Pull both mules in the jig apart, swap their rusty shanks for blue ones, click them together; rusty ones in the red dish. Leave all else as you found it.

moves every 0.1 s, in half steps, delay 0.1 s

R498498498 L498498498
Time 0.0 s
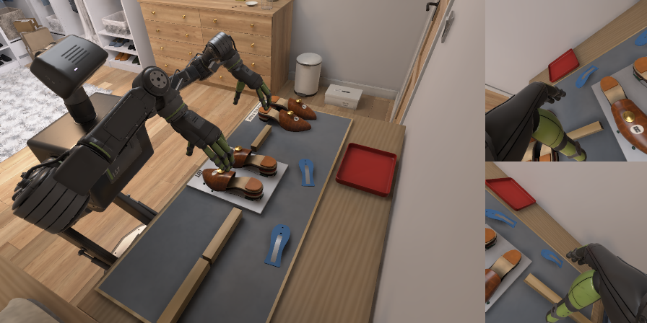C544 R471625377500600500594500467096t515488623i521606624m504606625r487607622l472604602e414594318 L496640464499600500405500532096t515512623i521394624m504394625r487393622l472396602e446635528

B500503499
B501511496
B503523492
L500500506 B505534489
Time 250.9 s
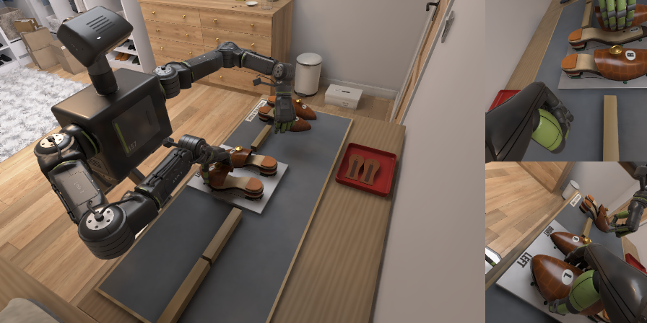C544 R465678416500600499541501591073t515502625i521589626m504590625r487589621l472588610e425627325 L521674467487599506486493599000t521456580i518454624m506457574r490460567l478461560e472627539

R500524504
R498506498
hold
hold
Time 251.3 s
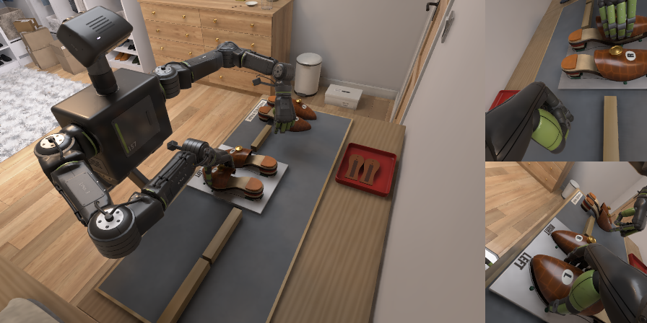C544 R466681416500600499541501591073t515502625i521589626m504590625r487589621l472588610e425630326 L521673467488599506486493599000t521456580i518454624m506457574r490460567l478461560e472627539

hold
hold
R496498498
R496498496
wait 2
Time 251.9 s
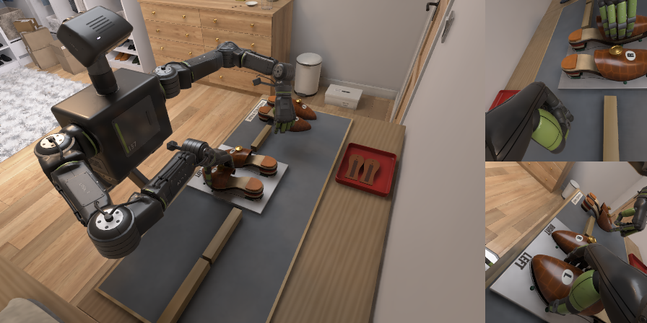C544 R466682416500600499541501591073t515502625i521589626m504590625r487589621l472588610e425630325 L521673467487599506486493599000t521456580i518454624m506457574r490460567l478461560e472627539

hold
R498504500
R498510500502500500500
R498510498
R500508498
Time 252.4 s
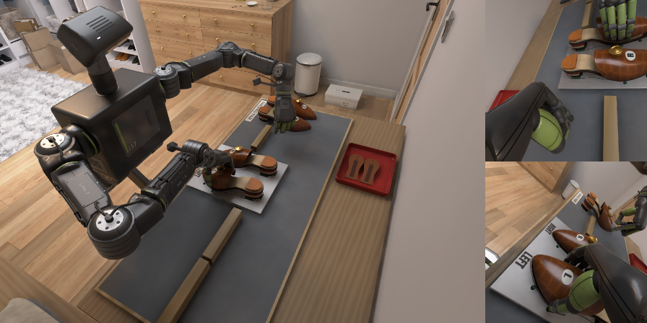C544 R465683416500600500541500591073t515502625i521589626m504590625r487589621l472588610e424631325 L521673467487599506486493599000t521456580i518454624m506457574r490460567l478461560e472627539

hold
hold
hold
hold
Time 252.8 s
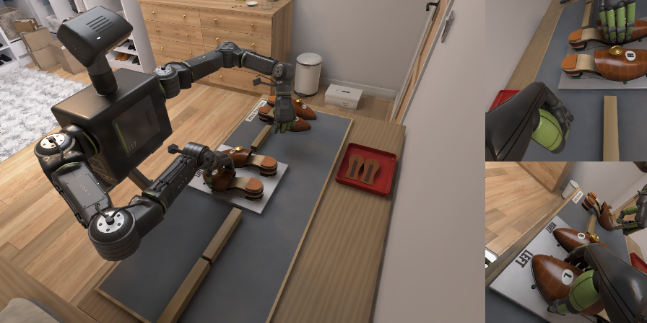C544 R466684416500600500541500591073t515502625i521589626m504590625r487589621l472588610e424632325 L521673467487599506486493599000t521456580i518454624m506457574r490460567l478461560e472627539

hold
R496500500502502502500
R496502500
R498504500
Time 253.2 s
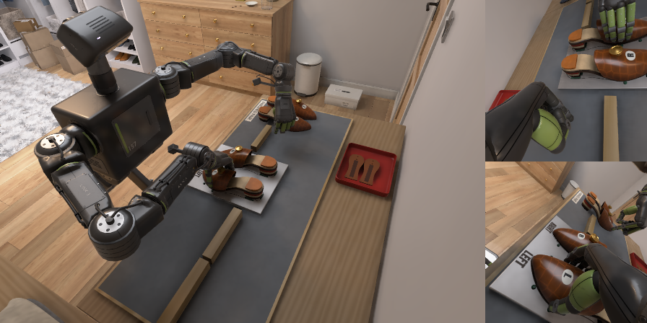C544 R466684416499600501542500591073t515502625i521589626m504590625r487589621l472588610e424632325 L521673467487599506486493599000t521456580i518454624m506457574r490460567l478461560e472627539

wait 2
Rt499522500i499488500m500495500r501496500
Rt500507500i500496500m500498500r500499500
Rt500499500i500501500m500501500r500501500
Rt500497500i500503500m500503500r500503500l500503499
Rt500496500i500505500m500505500r500505500l500505498
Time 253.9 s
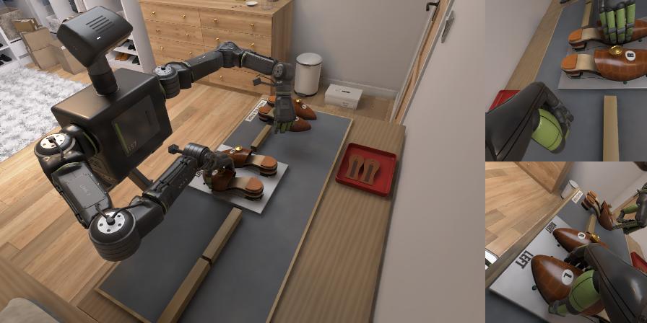C544 R466685416499600501542500591075t515500625i521590625m504591625r487590621l472588610e424632326 L521673467487599506486493599000t521456580i518454624m506457574r490460567l478461560e472627539

Rt500491499i500509501m500511500r500513500l500511495
Rt500493499r500510500l500511495
Rt500497500i500506500m500506500r500507500
Rl499507497
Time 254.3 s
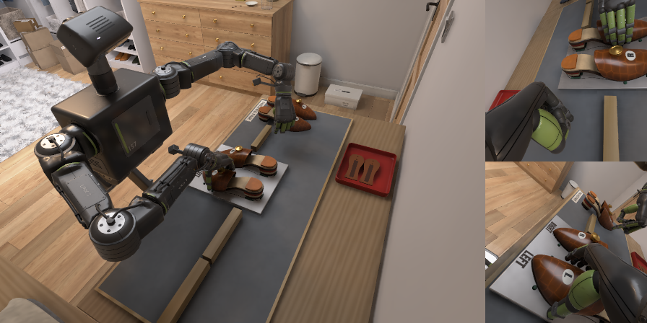C544 R466685416499600501542500591095t515491624i521600626m504602625r487602622l473596606e424632326 L521673467487599506486493599000t521456580i518454624m506457574r490460567l478461560e472627539

hold
L496494498
L496478496
L490462491500502498500
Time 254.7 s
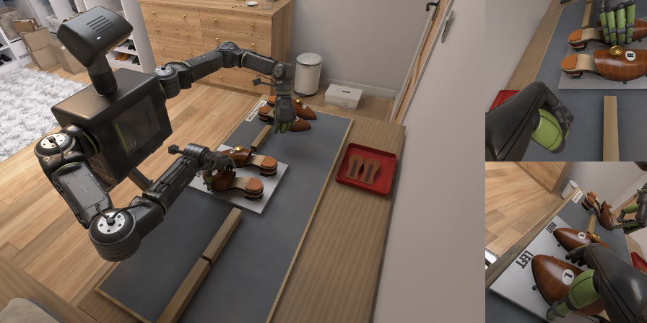C544 R466685416499600501542500591095t515492624i521602625m504602625r487603622l472601604e424632326 L521673467487599506486492599000t521456580i518454624m506457574r490460567l478461560e472626539

L470462467498510496500
R498496498 L447472447498518496500
R498480498 L435482431496524496500
R496460498 L428492425496526496500
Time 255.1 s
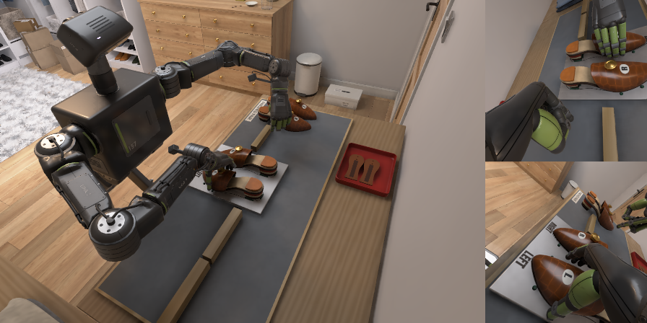C544 R466685416499600501542500591095t515492624i521602625m504602625r487603622l472601604e424632325 L514666459491599505495494600000t521456580i518454624m506457574r490460567l478461560e474626537

R494436494e500460496 L426496424496526496500e523498479
R491420486e492450490 L426496424494526496500e527496475
R482424463 L426496426494526496500e530498466
R469440439 L424498424496526498500e536500460
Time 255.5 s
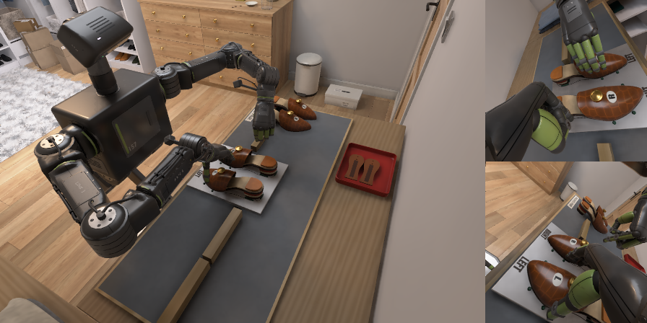C544 R465670414499600501542499591095t515492624i521602625m504602625r487603622l472601604e421623322 L499666443495600504515497599000t521456580i518454624m506457574r490460567l478461560e479625531

R462462422 L424496422496526496500
R458478414 L426496422496526496500
R458484412 L428496425494524496500
R458486414498500500500 L430498429494524496500
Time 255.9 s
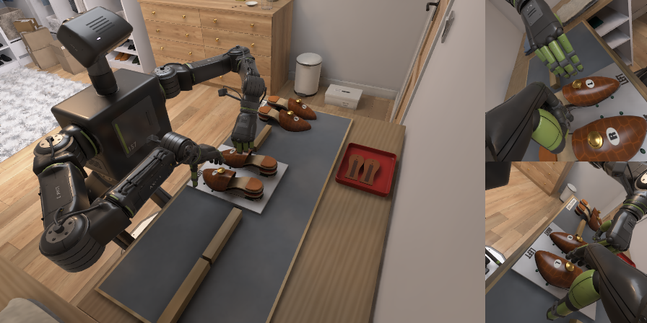C544 R457663397499600501542499591095t515492624i521602625m504602625r487603622l472601604e404622311 L483666426498600502534499594000t521456580i518454624m506457574r490460567l478461560e488626519

R458486414e408500462 L443498445496520498500e531498442
R462486420e412498470 L460498462498514498500e522496457
R469488437 L479496481e511498479
R478492457 L492498494498502500500e504500494
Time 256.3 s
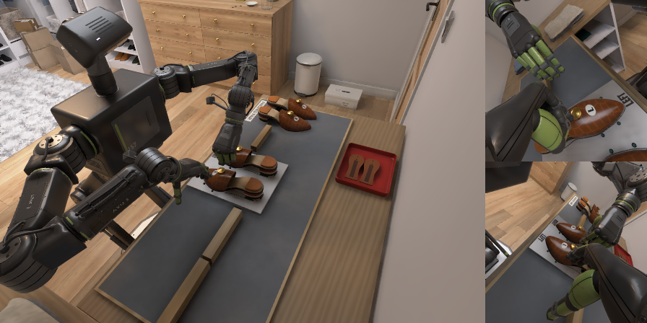C544 R448660379500600501542499591095t515492624i521602625m504602625r487603622l472601604e386623305 L473666415500600500546500589000t521456580i518454624m506457574r490460567l478461560e492625509

R489496481 Le500498502
R498498496
hold
hold
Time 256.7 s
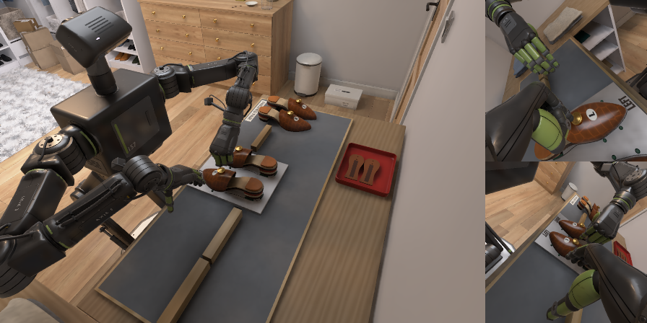C544 R446660375499600501542500591095t515492624i521602625m504602625r487603622l472601604e383623304 L472665415500600499546501589000t521456580i518454624m506457574r490460567l478461560e492625509

R498498500
hold
L498504500
L496514500500498498500
L496520500502496498500
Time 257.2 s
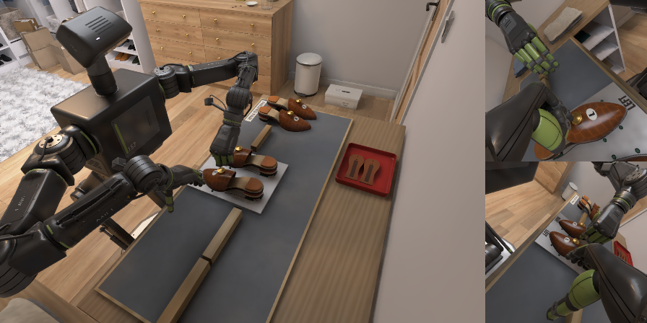C544 R446660375499600501542500591095t515492624i521602625m504602625r487603622l472601604e383623304 L472666415500600499545501589000t521456580i518454624m506457574r490460567l478461560e492626509

L498518500
L498516500500500500500
L498516500i499498501
L500520502i499498501
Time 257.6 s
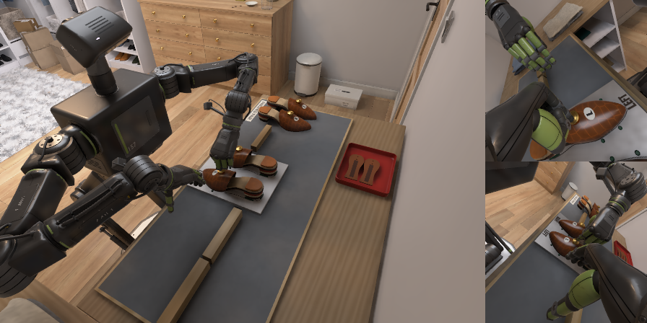C544 R446660375499600501542500591095t515492624i521602625m504602625r487603622l472601604e383623304 L472669414501600499544501590000t521456580i518456623m506457574r490460567l478461560e493627509

L500524504
L500528506i499495502
L502530508i499495502
L502532508
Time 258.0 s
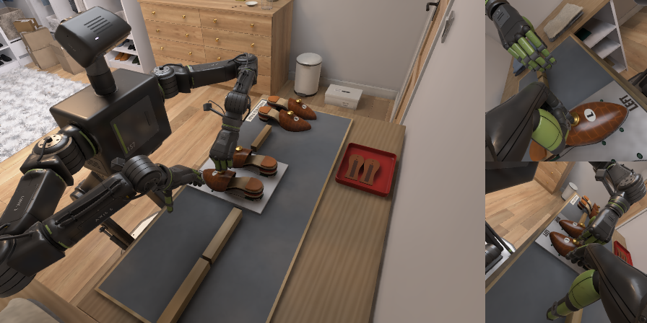C544 R446660375499600501542500591095t515492624i521602625m504602625r487603622l472601604e383623304 L472670413501600498544501590000t521457580i518458622m506457574r490460567l478461560e493627509

Li498492503
Li498491503
Li498490504
Li498489504
L502524510i498488504
L502512510i497485505
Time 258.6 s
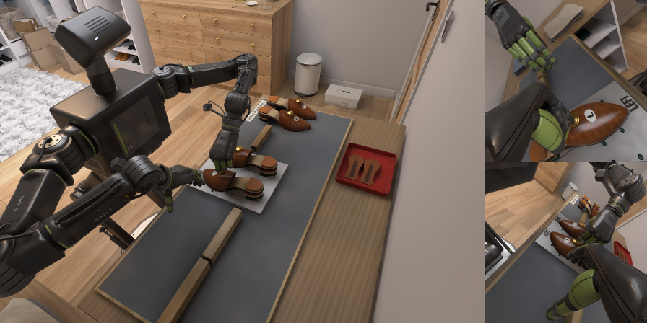C544 R446660375499600501542500591095t515492624i521602625m504602625r487603622l472601604e383623304 L472670413501600499544501590000t521456581i518458622m506457574r490460567l478461560e493627509

L502500508
L502488506i497485504
L500480502i498488503
L500478500i499498501
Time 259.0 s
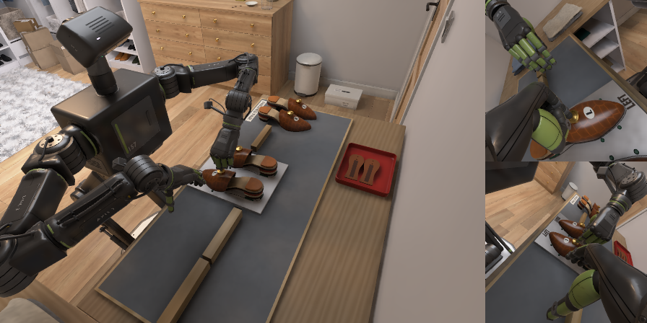C544 R446660375499600500542500591095t515492624i521602625m504602625r487603622l472601604e383623304 L472668415500600500544500590000t521456581i516443627m506457574r490460567l478461560e493626509

L498484500i501504499
Li501507498
Li501507498
hold
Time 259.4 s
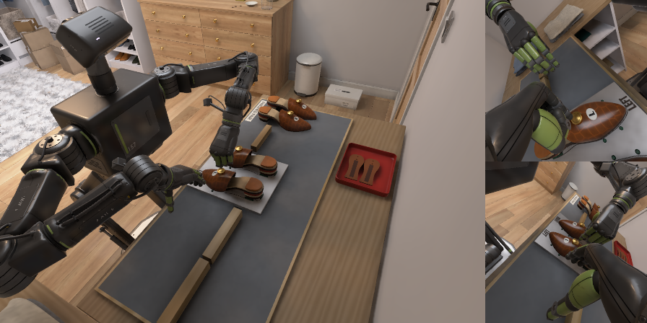C544 R446660375499600501542500591095t515492624i521602625m504602625r487603622l472601604e383623304 L472666414500600500544500590000t521456581i517452624m506457574r490460567l478461560e493626509

hold
L498508500
L498518502
L498520502
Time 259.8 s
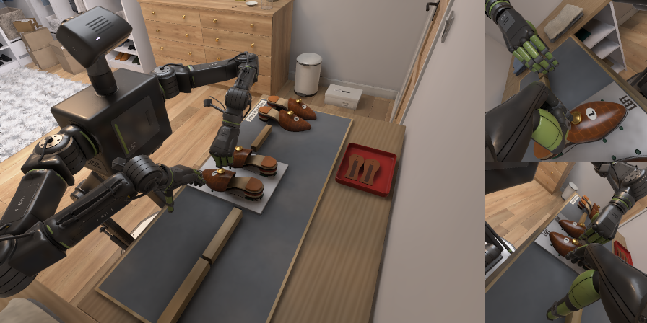C544 R446660375499600501542500591095t515492624i521602625m504602625r487603622l472601604e383623304 L472668414500600500544500590000t521456580i517453624m506457574r490460567l478461560e493627509

L498516502
L498514500
L498518502
L498522504i500498501
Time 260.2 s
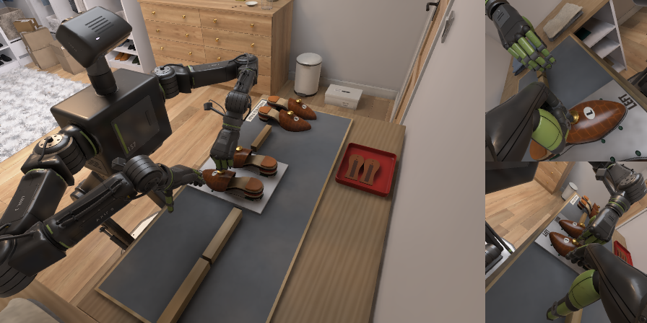C544 R446660375499600501542500591095t515492624i521602625m504602625r487603622l472601604e383623304 L472670414501600499544501590000t521456580i518455623m506457574r490460567l478461560e492627509

L500526504i500498501
L498530506
L498532508i499494502e498506506
Li498490504
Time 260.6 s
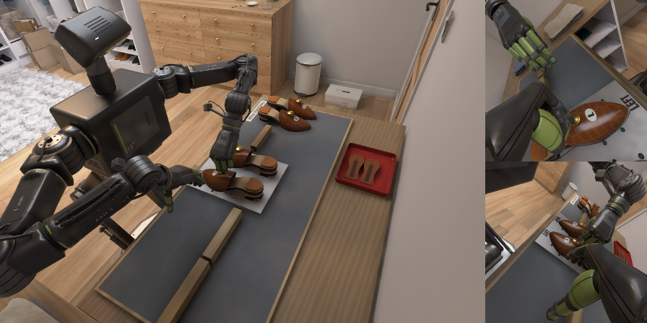C544 R446660375499600501542500591095t515492624i521602625m504602625r487603622l472601604e383623304 L472670413501600498544501590000t521457580i519459622m506457574r490460567l478461560e493628509

Li498488504
hold
Li498489504
L500530510
L500518510i498488504
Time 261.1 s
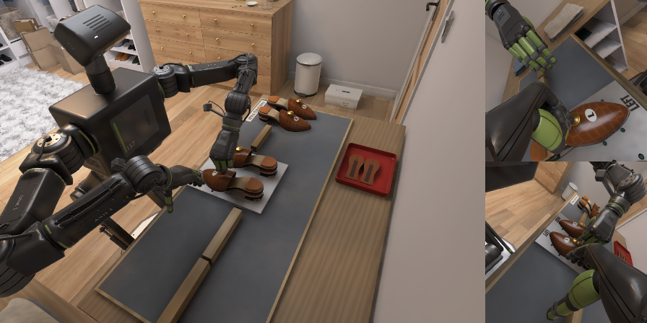C544 R446660375499600501542500591095t515492624i521602625m504602625r487603622l472601604e383622304 L472670413501600498544501590000t521456581i518459622m506457574r490460567l478461560e493627509

L500506510i497486505
L500494508i497486504
L498484504
L498478500i498489503
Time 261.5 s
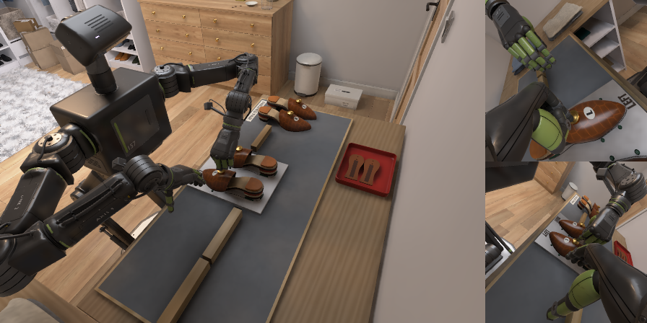C544 R446660375499600500542500591095t515492624i521602625m504602625r487603622l472601604e383622304 L473669415500600500544500590000t521456581i517449625m506457574r490460567l478461560e492626509

L498478500i500501500
L498486500i501505499
hold
hold
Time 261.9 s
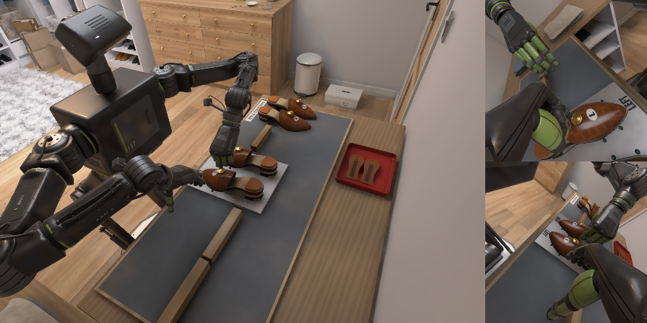C544 R446660375499600501542500591095t515492624i521602625m504602625r487603622l472601604e383622304 L472666414500600500544500590000t521456581i517450625m506457574r490460567l478461560e493625509

hold
L498482502i500501500
L500466506
L511470525
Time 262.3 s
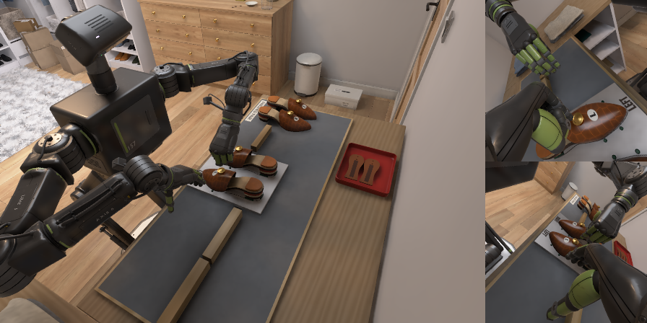C544 R446660375499600501542500591095t515492624i521602625m504602625r487603622l472601604e383622304 L472662415500600500544500590000t521456581i517452625m506457574r490460567l478461560e493624509

L525482551
L536488574
L544490590e458500578
L549492596e452498578
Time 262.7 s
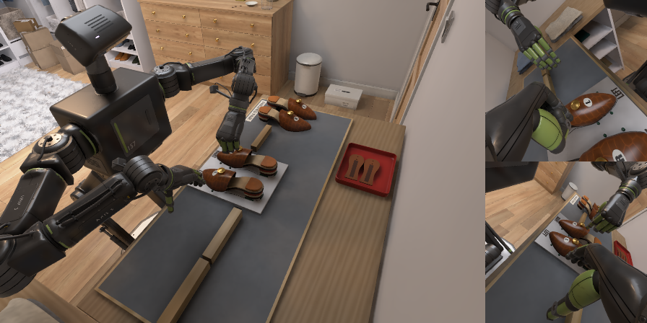C544 R446660375499600501542500591095t515492624i521602625m504602625r487603622l472601604e383622304 L480659429501600499544500590000t521456581i517453624m506457574r490460567l478461560e486624523

L549492596e449500571
L547490594e449500559
R498498500 L547490594502500500500e452498550
L547490594e456498542
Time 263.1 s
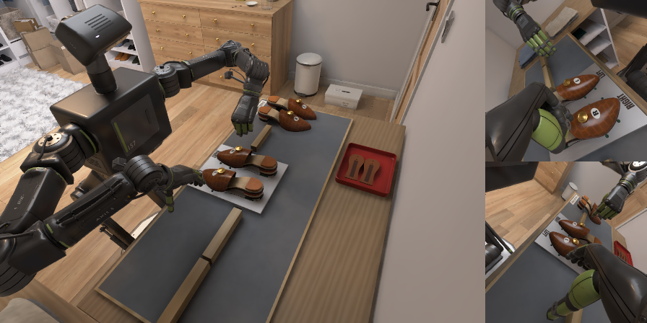C544 R446660375499600501542500591095t515492624i521602625m504602625r487603622l472601604e383622304 L490657450500600499544501590000t521456581i517453624m506457574r490460567l478461560e474624537

L544492590e460498536
L536492570
L524494549
L511496525
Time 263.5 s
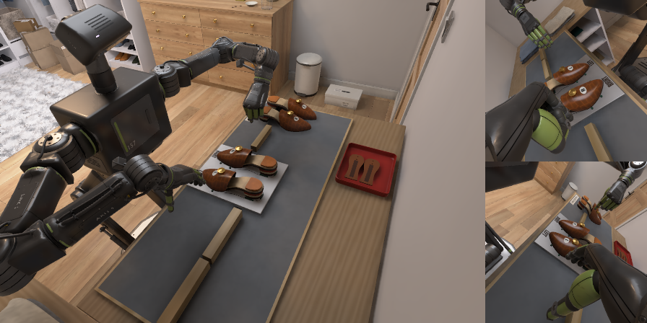C544 R446660375499600500542500591095t515492624i521602625m504602625r487603622l472601604e383622304 L498656465500600499544501590000t521456581i517453624m506457574r490460567l478461560e468624542

hold
hold
hold
hold
